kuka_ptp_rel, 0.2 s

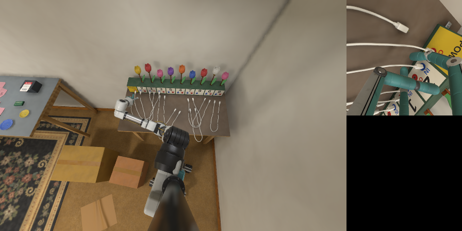R joints 20 17 -1 85 -22 -93 71, 553 -566 917, 13 -63 -77, 16 -75 64, 46, tips 0 54 154, 15 9 200, -16 8 200. Torso joints 490. Base. Head -72 66. Camera -6 -65 1991, 12 -38 -92, -95 -31 0

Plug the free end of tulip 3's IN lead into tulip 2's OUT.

PTP_REL {A1 2.69, A2 -0.79, A3 -1.91, A4 -3.53, A5 -0.52, A6 0.35, A7 1.84}
GRIP(46.3)
